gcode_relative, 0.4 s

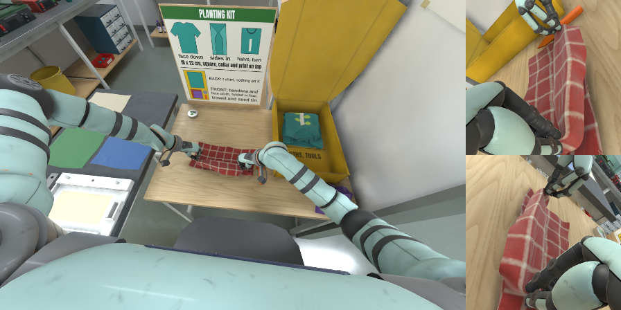R 405 3 832, 3 2 -100, 44 90 3, 0, tips 13 34 105, 19 42 106, 3 43 105. L 426 213 838, 3 -2 -100, -43 90 -3, 0, tips 12 -32 105, 18 -42 105, 4 -41 105. Base. Head 7 55. Camera 89 9 1442, 52 7 -85, 12 -99 -1

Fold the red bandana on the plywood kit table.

T1 G91 G1 X35.3 Y-2.8 Z-8.5 A0.1 B-0.6 C2.5 S0.0
T2 G91 G1 X36.8 Y-1.3 Z-10.9 A0.3 B-0.5 C-2.9 S0.0
